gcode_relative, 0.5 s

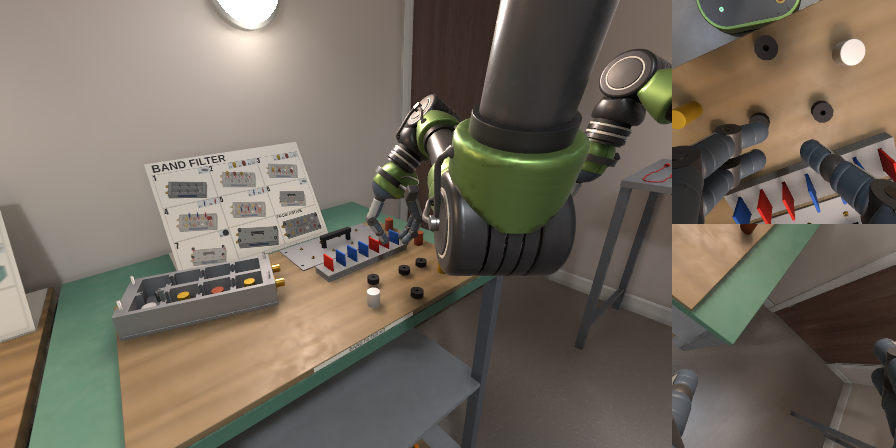R 395 -222 185, 67 -7 -74, 62 -48 62, 126, tips 0 -75 146, 12 74 147, -12 74 147. L 478 84 117, -1 1 -100, 27 96 1, 24, tips 0 21 145, 12 -20 147, -12 -20 146. Base. Camera -43 417 404, 86 -34 -38, -39 -92 -6

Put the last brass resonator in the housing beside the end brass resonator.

T1 G91 G1 X0.1 Y-0.7 Z-0.2
T2 G91 G1 X-14.9 Y-82.1 Z-16.1 A-0.1 B-0.1 C-8.0 S23.6
